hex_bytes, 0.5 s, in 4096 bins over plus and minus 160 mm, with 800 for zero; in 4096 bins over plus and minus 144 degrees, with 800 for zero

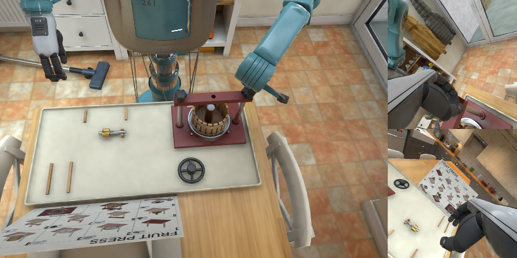R -305 570 482, 0 100 0, 9 0 -100, 39, tips 15 20 124, 22 74 126, 4 73 125. L 211 656 492, -2 100 1, -35 0 -94, 22, tips 18 -28 124, 21 -63 125, 4 -67 126. Base. Camera 860, 6 88 48, 100 -6 0

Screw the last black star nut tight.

80080080080080080097D8008008008008008008008008007EF7ED8017F980F704B6884D9328648037228467F372D846800800800
